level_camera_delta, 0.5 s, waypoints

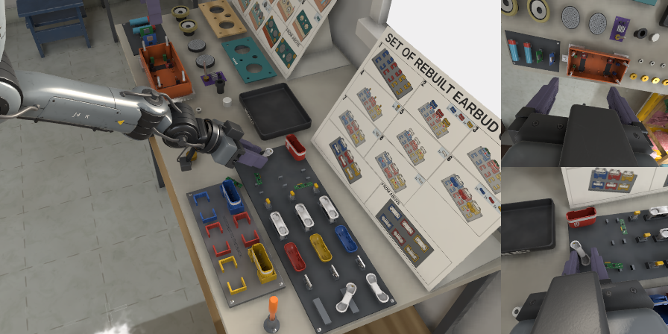R 13 766 700, 73 65 21, 36 -10 -93, 25. L -242 606 1039, 0 100 0, 36 0 -93, 94. Base. Camera 1552, 0 75 66, 100 0 0

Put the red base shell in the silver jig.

R513464504513518518507 L500500500
